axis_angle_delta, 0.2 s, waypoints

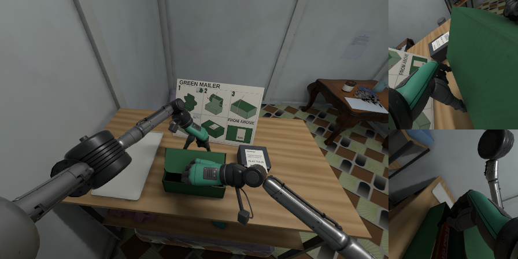R 377 61 137, 35 43 -83, -18 90 39, 9, tips 15 29 125, 15 64 125, 7 43 74, -10 40 66, -22 39 59. L 545 52 85, -15 5 -99, 1 100 4, 72, tips 17 13 123, 17 -104 125, 6 -43 74, -10 -40 66, -22 -39 59. Base. Head 7 41. Camera 103 10 636, 72 9 -69, 12 -99 -1

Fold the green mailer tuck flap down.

right position: -0.4 0.0 0.6; rotation: 0.08 1.00 0.00 3.8; gripper: 0.9; thumb: 0.0 0.0 -0.1; index: 0.0 0.0 0.1; middle: 0.0 0.0 0.0; ring: 0.0 0.1 -0.1; little: 0.0 0.0 0.0
left position: -0.1 0.0 0.0; rotation: 0.68 0.73 -0.03 0.2; gripper: 7.1; thumb: 0.2 -0.2 0.1; index: 0.1 -0.4 -0.1; middle: 0.0 0.0 0.0; ring: 0.0 0.0 -0.1; little: 0.0 0.0 0.0
base: 0.0 0.0 0.1
